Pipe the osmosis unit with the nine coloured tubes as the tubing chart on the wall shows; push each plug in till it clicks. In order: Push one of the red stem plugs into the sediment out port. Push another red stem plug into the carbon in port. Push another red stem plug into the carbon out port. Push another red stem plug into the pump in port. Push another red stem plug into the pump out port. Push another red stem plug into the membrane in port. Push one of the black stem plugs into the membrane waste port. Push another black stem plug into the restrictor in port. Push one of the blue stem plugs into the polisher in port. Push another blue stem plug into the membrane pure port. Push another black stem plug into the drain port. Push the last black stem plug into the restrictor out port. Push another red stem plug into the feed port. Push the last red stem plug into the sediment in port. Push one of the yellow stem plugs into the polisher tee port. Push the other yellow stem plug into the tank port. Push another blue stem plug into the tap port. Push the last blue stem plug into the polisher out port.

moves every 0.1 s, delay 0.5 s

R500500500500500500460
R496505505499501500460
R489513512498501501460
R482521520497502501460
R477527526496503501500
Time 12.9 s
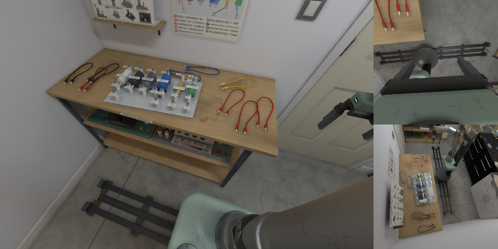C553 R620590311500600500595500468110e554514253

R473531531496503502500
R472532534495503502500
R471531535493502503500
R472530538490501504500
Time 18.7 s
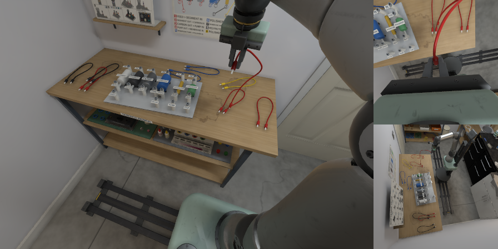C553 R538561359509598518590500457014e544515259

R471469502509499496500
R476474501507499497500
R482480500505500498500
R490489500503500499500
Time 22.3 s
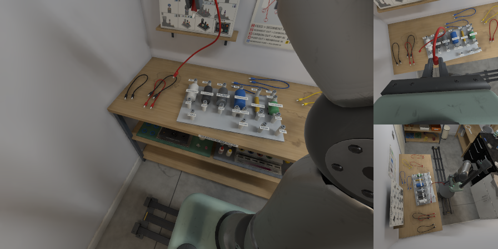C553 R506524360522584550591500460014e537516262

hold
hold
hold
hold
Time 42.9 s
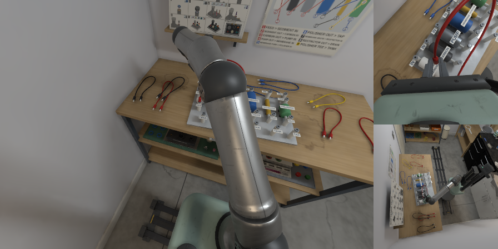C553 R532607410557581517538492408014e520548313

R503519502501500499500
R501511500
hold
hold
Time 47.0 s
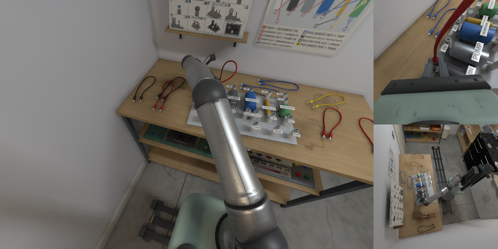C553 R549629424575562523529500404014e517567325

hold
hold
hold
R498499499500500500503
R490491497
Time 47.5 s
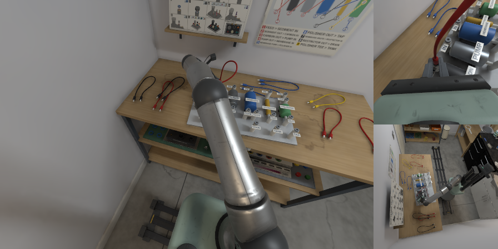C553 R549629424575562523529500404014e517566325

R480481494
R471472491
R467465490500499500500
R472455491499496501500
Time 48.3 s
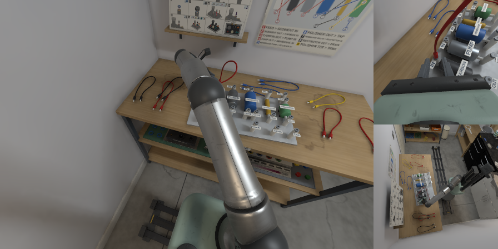C553 R539620421575562523529500404030e514563322

R519456490494485509500
R532475480492488513500
R540496471490491516500
R542512468489494516500
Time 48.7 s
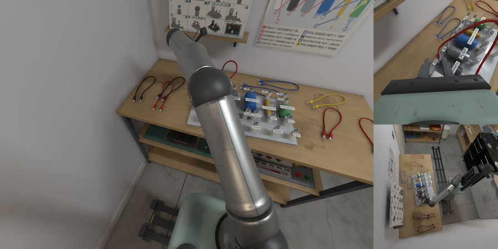C553 R532596419568565532543500410030e515552314

R539520469489497514500
R533522473490499512500
R528520477491499510500
R523518481493500508500
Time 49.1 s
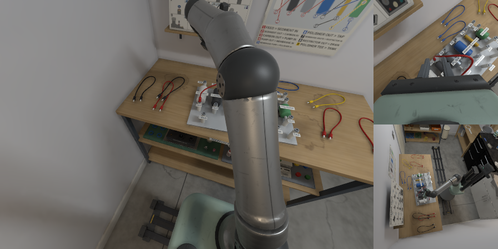C553 R543581412550578537560500420030e527536303

R518515486495500506500
R509508492497500504500
hold
hold
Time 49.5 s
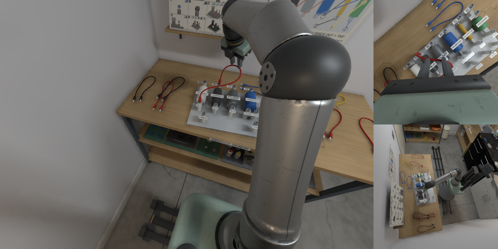C553 R559589399531591526564500423030e541528294

hold
B500499500
B500492500
B500479500
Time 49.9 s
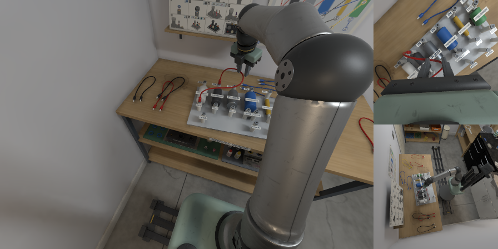C553 R565594394524595520564501423030e546526293

B500465500
B500454500
R501500500 B500446499
B500441499
B501440500
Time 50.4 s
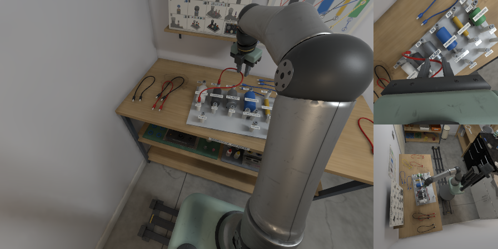C553 R565594394524595520564500423030e546527293

B501442500
B500447499
B500454499
B500465500
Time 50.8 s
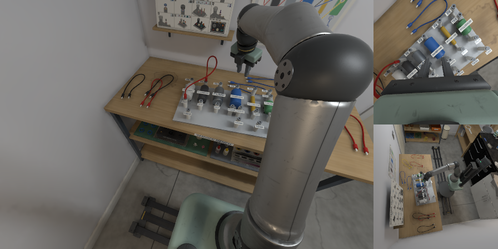C553 R565595394524595520564500423030e543527294

B500478500
hold
hold
hold
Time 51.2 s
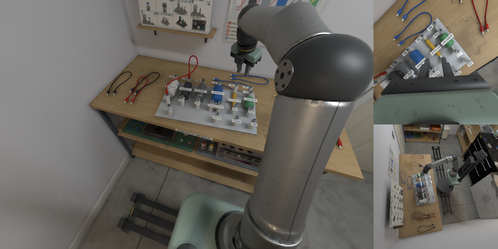C553 R565594394524595520564500423030e544527294

hold
hold
hold
R510506494499499501500
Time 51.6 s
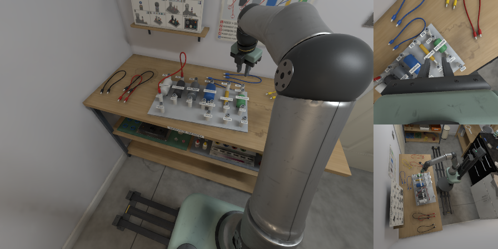C553 R565595394524595520564500423030e547527293

R520512487498498502500
R530517482497497503500
R536521479496497505500
R541523478494496507500
R544524478492496508500
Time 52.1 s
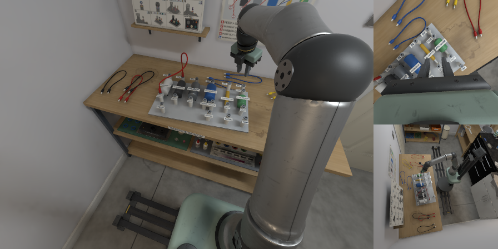C553 R565595394524595520564500423030e547527293

R545525481491496509500
R546526483490496510500
R546525486488496512500
R547525488486496513500
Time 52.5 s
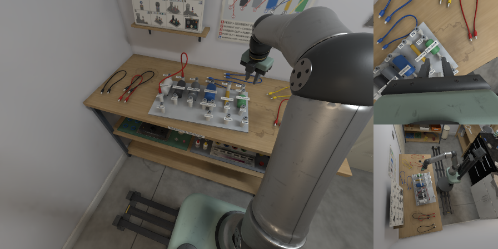C553 R577602387518597517567500426030e552525290

R547526489485496513500
R544527490485497513500
R539527490486497512500
R533527490488497510500
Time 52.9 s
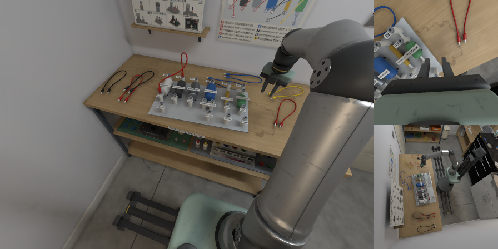C553 R597613379504600504572500430030e564529294

R524526490490498507500
R516525490493499505500
R507521492496499503500
R502517494498499502500
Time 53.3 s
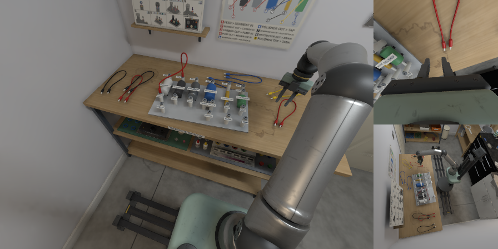C553 R617624374484597482576500435030e582547308

R499509497
R500503499
hold
hold
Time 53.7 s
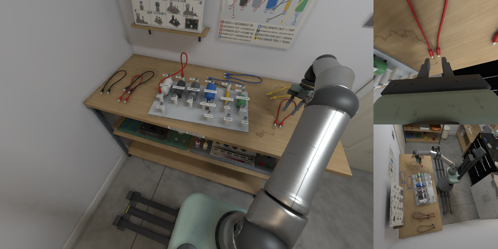C553 R628635369474591467578500437030e593565315

hold
hold
R499500500
hold
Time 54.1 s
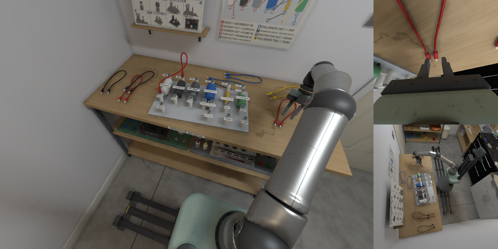C553 R629640367472590465578500438030e595567315

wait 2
R506502505
R513505510
R515509510499500500500
R513510508
R509512506
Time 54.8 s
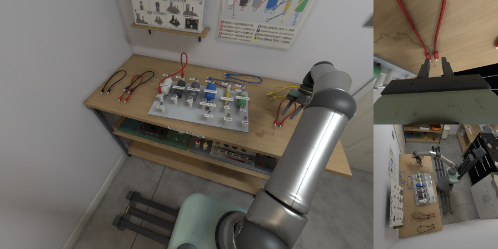C553 R628640368472590465578500438030e594567315

R505512504
R502507502
hold
hold
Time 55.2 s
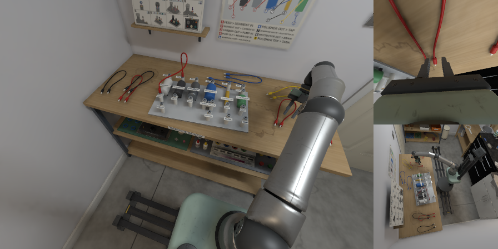C553 R633642371472589465578500438030e597576318

R500500500
R500502500
R501503500
R501504500
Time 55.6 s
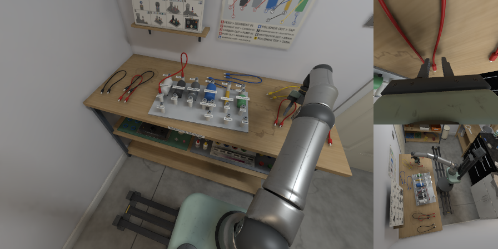C553 R635646373472589465578500438030e599585320

R500505500
R500505499
R500504500
R498502499
R495501499
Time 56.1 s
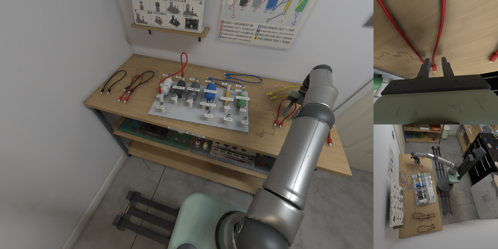C553 R636647373472589465578500438030e599586320

R494499499501500500500
R495500499
R495500499
R495500499
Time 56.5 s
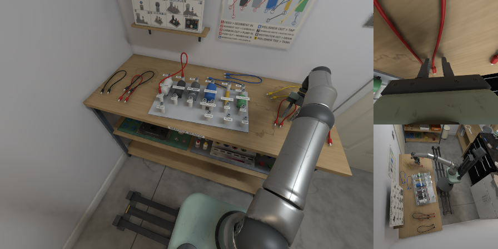C553 R636649372472589465578500438030e600586320

R495500498
R495500498
R495500498
R496500498
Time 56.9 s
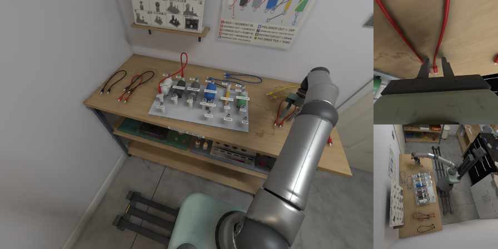C553 R634649372472590465578500438030e598581319

R496499497
R496500497
R496500496
R497500496
